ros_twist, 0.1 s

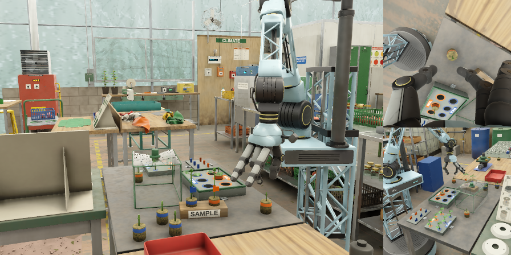R 295 483 120, 0 -1 -100, 77 64 -1, 46, tips 0 -36 176, 30 123 159, 0 34 178, -30 123 159. Base. Camera 549 1517 451, -1 -99 -16, -100 1 -1

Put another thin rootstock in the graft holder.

twist: {linear: {x: 0.009, y: 0.035, z: -0.046}, angular: {x: 0.00, y: 0.00, z: 0.00}}
gripper: {position: 0.047}
thumb: {thumb_x: 0.000, thumb_y: 0.000, thumb_z: 0.000}
index: {index_x: 0.000, index_y: 0.000, index_z: 0.000}
middle: {middle_x: 0.000, middle_y: 0.000, middle_z: 0.000}
ring: {ring_x: 0.000, ring_y: 0.000, ring_z: 0.000}
cmd_vel: {linear: {x: 0.000, y: 0.000}, angular: {z: 0.00}}
